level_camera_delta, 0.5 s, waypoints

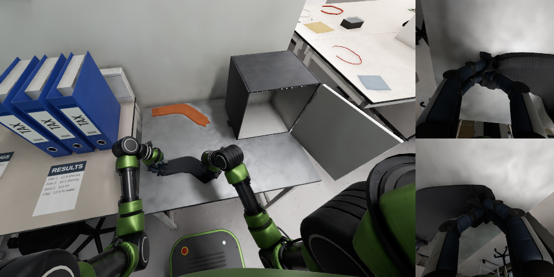R 15 721 309, 0 100 0, 81 0 -58, 0, tips 0 -9 144, 12 4 147, -12 4 146. L -240 757 351, 0 100 0, 96 0 27, 0, tips 0 8 144, 12 -6 147, -12 -7 146. Base. Head -10 55. Camera 1595, 0 82 57, 100 0 0

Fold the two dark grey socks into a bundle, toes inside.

R434488541500476501501t500530481i500474484m500474484 L500504500500500500500t500469480i500527484m500526485 B500500500
